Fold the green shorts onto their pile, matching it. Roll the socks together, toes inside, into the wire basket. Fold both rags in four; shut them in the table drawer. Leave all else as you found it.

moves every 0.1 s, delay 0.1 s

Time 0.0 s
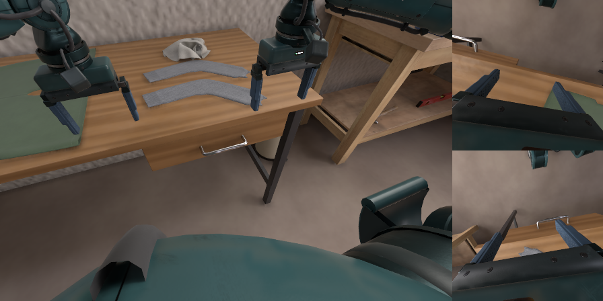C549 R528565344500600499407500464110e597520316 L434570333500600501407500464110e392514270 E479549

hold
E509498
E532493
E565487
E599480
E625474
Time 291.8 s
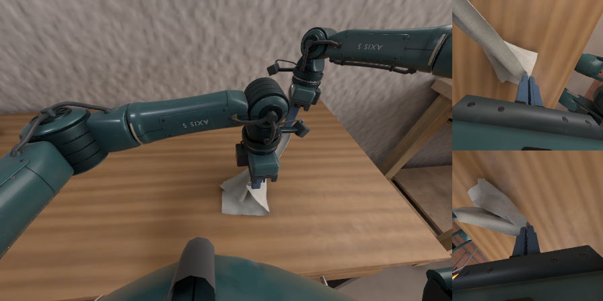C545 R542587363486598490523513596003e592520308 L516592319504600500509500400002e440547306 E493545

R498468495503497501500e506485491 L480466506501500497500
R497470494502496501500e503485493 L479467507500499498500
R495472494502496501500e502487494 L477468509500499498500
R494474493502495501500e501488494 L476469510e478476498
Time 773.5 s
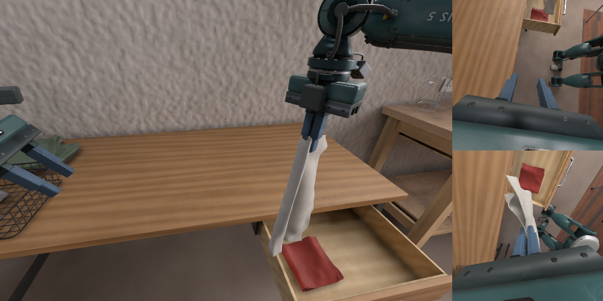C533 R533547336497600496570500428003e598500295 L418558320553583518518510402041e368532240 E485533

hold
hold
hold
hold
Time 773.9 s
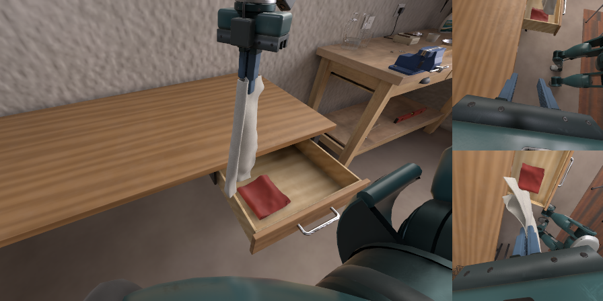C543 R508543343498600495584500446003e580496318 L399554301548583530540510409041e368529211 E472543

hold
hold
hold
hold
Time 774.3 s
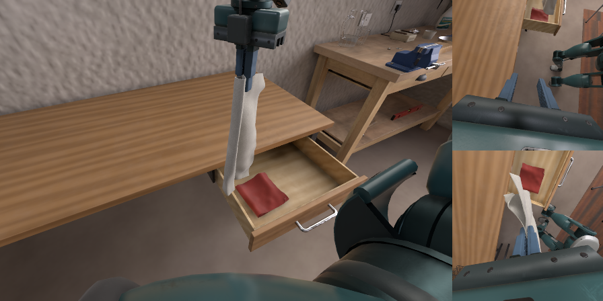C543 R507543343498600495585500447003e579496319 L399554300548583530541510409041e369529211 E471543

hold
hold
hold
hold
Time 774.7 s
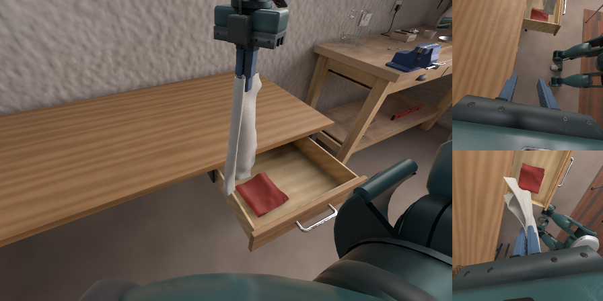C543 R507543343498600495585500447003e579496319 L399554300548583530541510409041e369529211 E471543

hold
hold
hold
hold
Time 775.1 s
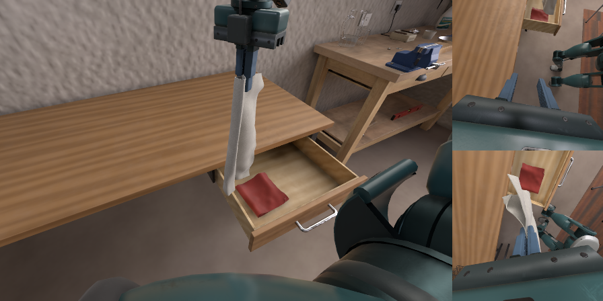C543 R507543343498600495585500447003e579496319 L399554300548583530541510409041e369529211 E471543

hold
hold
hold
hold
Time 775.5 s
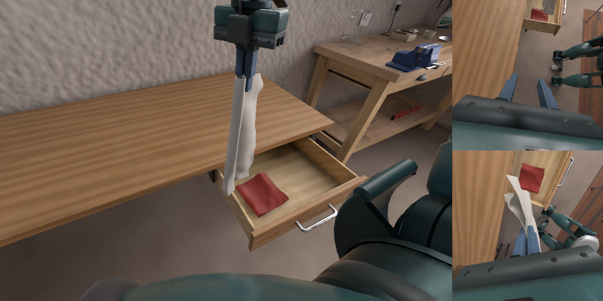C543 R507543343498600495585500447003e579496319 L399554300548583530541510409041e369529211 E471543

hold
R504501501500498500500
R510501503500495500500
R516502505501492500500
R519503506501490500500
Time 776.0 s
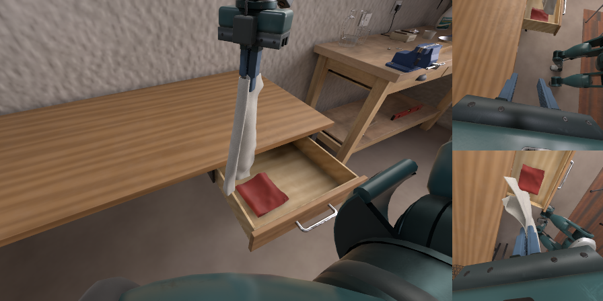C543 R510544344498600495587500451003e581497319 L399554300548583530541510409041e369529211 E471543

R521504506501490500500e516509495
R521505507501489500500e516509495
R521505507501489500500
R521506507501489499500
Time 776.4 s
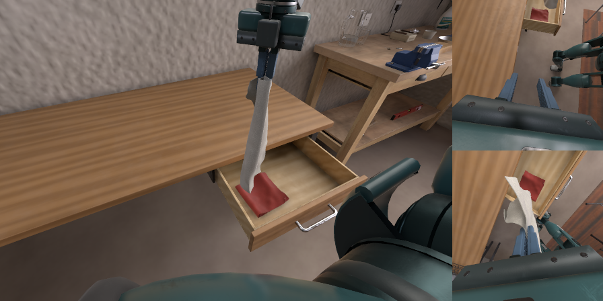C543 R518545346498600497594501465003e587501317 L399554300548583530541510409041e369529211 E471543

R520507507501489499500
R520507507501488500500
R520507506501488500500
R520508506501489500500
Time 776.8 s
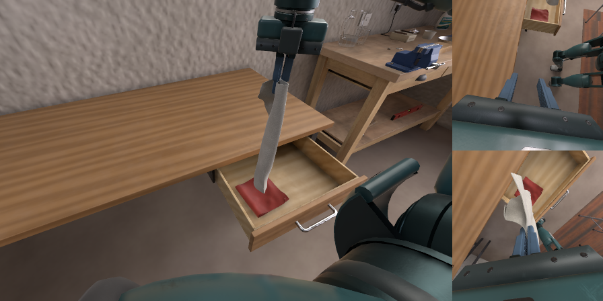C543 R527548349499600498598501481003e593507316 L399554300548583530541510409041e369529211 E471543

R519509507501489499500
R519509507501489499500
R518509507501488500500
R518509507501488500500
